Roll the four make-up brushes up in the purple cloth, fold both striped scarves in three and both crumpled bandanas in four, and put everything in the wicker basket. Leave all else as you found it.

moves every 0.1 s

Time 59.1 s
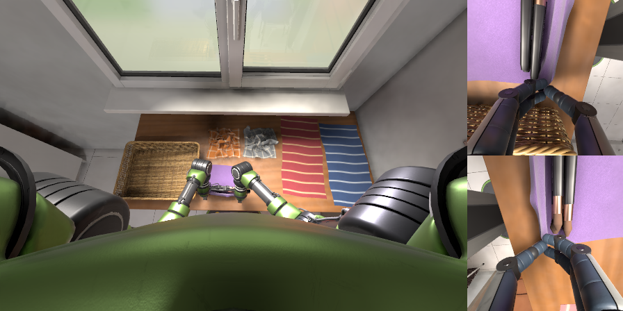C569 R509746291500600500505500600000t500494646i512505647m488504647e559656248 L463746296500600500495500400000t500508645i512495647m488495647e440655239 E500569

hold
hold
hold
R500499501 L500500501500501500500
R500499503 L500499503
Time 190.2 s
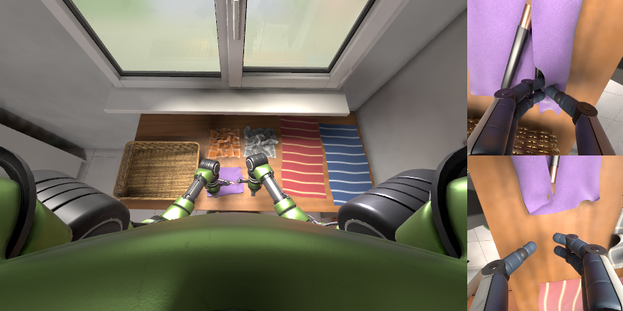C569 R525739303500600507501493600026t500478646i512521647m488521647e560656242 L475752300500600504510504401000t500509646i512492647m488494647e441656245 E500569

Lt500499500i500505500m500505500
L500502499i500506500m500506500
Li500506499
Li500504499
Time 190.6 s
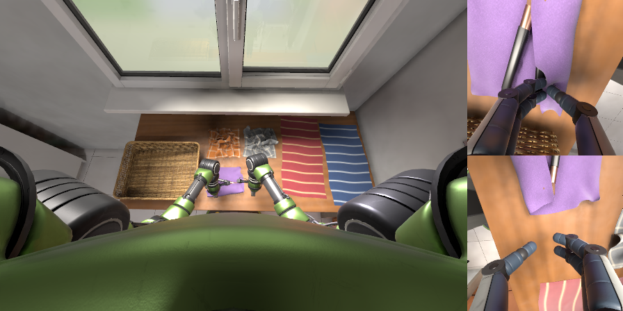C568 R525739303500600507501493600026t500478646i512521647m488521647e560656242 L475752300500600504510504401000t500511647i512494648m488496648e441656245 E500569

L499501498t500491496i500506497m500507496
Lt500490496
Lm500506497
L500502499
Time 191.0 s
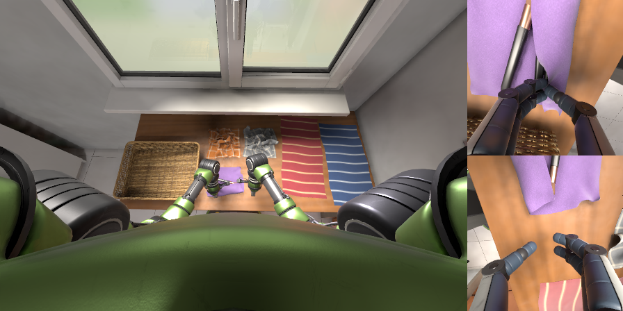C568 R525739303500600507501493600026t500478646i512521647m488521647e560656242 L475752300500600504510504401000t500508645i512495647m488497647e441656245 E500569

Lt500492497i500506497m500507497
Li500507497
Lt500492497m500508497
Lt500491496i500508496m500509496
L500501499t500490496
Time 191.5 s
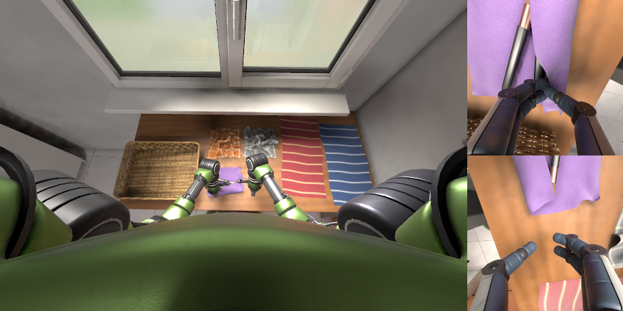C568 R525739303500600507501493600026t500478646i512521647m488521647e560656242 L475752300500600504510504401000t500507645i512495647m488497647e441656245 E500569

Lt500489495i500509496m500510495
Li500510496m500511495
Lt500488494i500510495
Lt500487494i500511495m500512494
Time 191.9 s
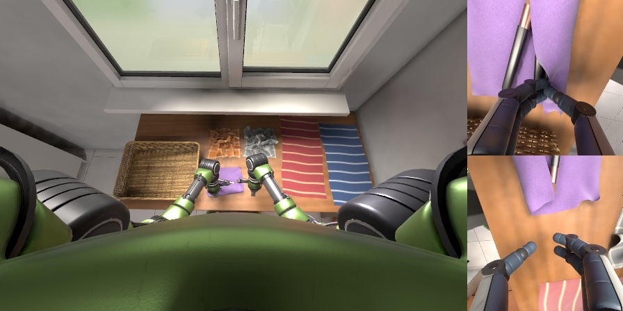C569 R525739303500600507501493600026t500478646i512521647m488521647e560656242 L475752300500600504510504401000t500507645i512495647m488497647e441656245 E500569

hold
Lt500486493i500512494m500513493
Lt500485493i500513494
Lt500484492m500514493
Li500514493
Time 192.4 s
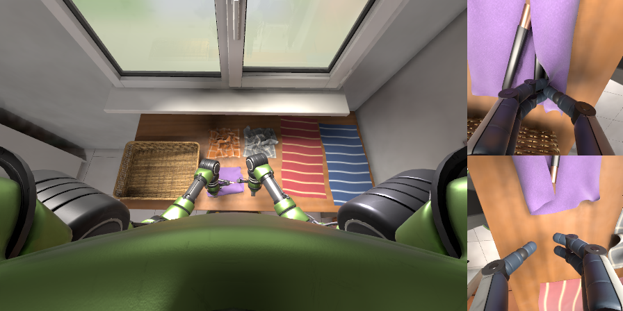C569 R525739303500600507501493600026t500478646i512521647m488521647e560656242 L475752300500600504510504401000t500506645i512495647m488498647e441656245 E500569

Lt500483491m500515492
Lt500482490i500515492m500516492
L500499498i500516492
L500496498501500500500t500481489m500517491
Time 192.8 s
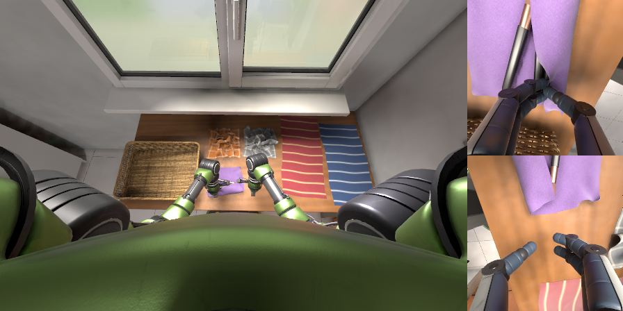C569 R525739303500600507501493600026t500478646i512521647m488521647e560656242 L475752300500600504510504401000t500506644i512495646m488498647e441656245 E500569

L500492497502500500500
L500490496t500482490
L500489496502500500500i500516492
L500489494503500500500
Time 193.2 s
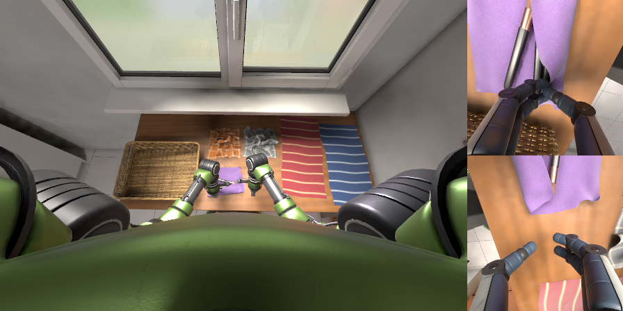C569 R525739303500600507501493600026t500478646i512521647m488521647e560656242 L475749299500600506510506401000t500505644i512496646m488501646e440656242 E500569

L500489493504501501500
L501490491504501501500
L501492489504501500500
L501494488504501500500
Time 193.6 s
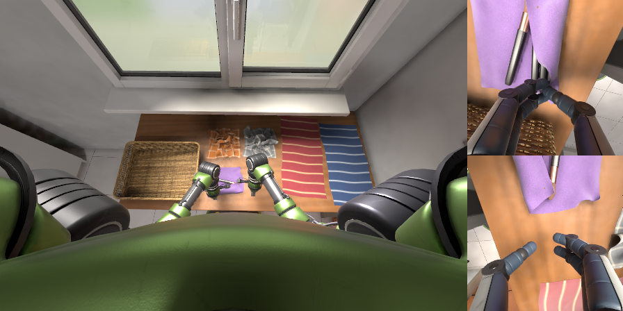C569 R525739303500600507501493600026t500478646i512521647m488521647e560656242 L475745297500599510509510401000t500505644i512496646m488501646e437655238 E500569

L500497487504501500500
L501498488504502500500
L501499487504502500500
L501499489
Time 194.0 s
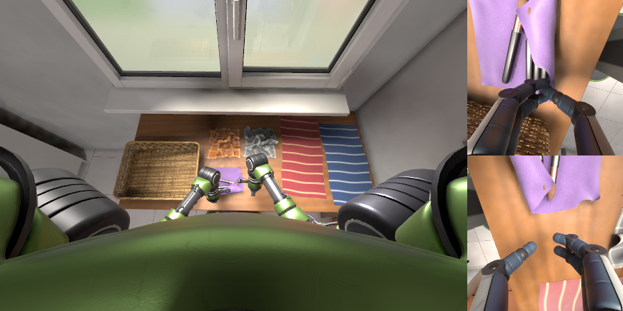C568 R525739303500600507501493600026t500478646i512521647m488521647e560656242 L475745293500599515507515401000t500505644i512496646m488501646e433654234 E500569

L500500490503501500500
L501500494
L500500496
hold
